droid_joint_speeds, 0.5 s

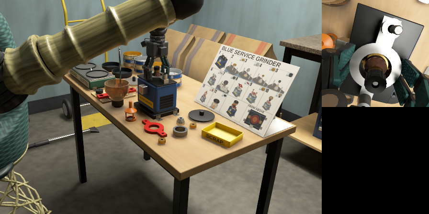R joints 120 32 58 102 -67 -72 -23, 741 -94 168, -1 0 -100, 99 -15 -1, 78. Torso joints 556. Base. Camera -152 -1059 611, 63 66 -41, 73 -68 2

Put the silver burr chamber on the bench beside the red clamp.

[0.08, 0.00, 0.04, -0.03, 0.08, -0.09, -0.03, 0.35, 0.002, 0.000, 0.000, 0.000]
